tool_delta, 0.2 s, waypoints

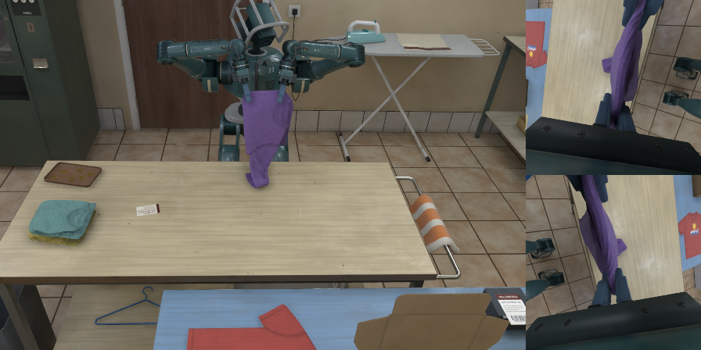R -31 885 1715, 23 89 -40, 4 -42 -91, 9. L 96 885 1718, -19 89 -41, -4 41 91, 10. Base. Camera 2050, 2 59 81, 100 -3 0

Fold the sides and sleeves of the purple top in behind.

R495463484510500502497 L511536488490500498497 B500500500
